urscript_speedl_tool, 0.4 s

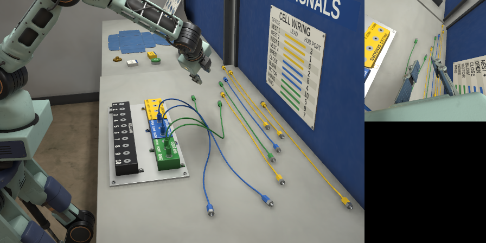R 53 504 1358, 17 66 73, 60 -66 46, 40. Base. Camera 687, -1 45 89, 100 3 0

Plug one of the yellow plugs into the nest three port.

speedl(in_tool([0.045, 0.162, 0.207, -0.07, 0.26, 1.24]), a=5)
rq_move(182)
set_base([0.000, 0.000, 0.000])
